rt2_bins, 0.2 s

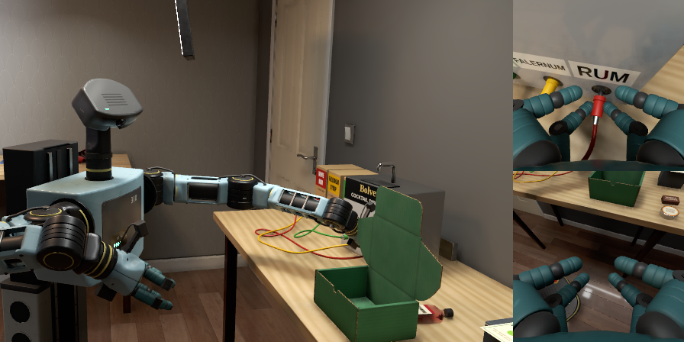R 352 -284 153, 51 64 -57, 78 -62 0, 33, tips 19 -25 109, 19 25 109, -19 21 131, -19 -21 131. L 741 363 68, 53 62 -58, 76 -65 0, 34, tips 19 25 110, 19 -25 109, -19 -14 132, -19 13 132. Base. Camera 703 -1087 546, -22 96 -18, 97 23 4

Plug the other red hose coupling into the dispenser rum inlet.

0 128 128 128 128 128 128 180 128 128 128 128 128 128 128 128 128 128 128 128 128 128 128 128 128 128 179 128 128 128 128 128 128 128 128 128 128 128 128 128 128 128
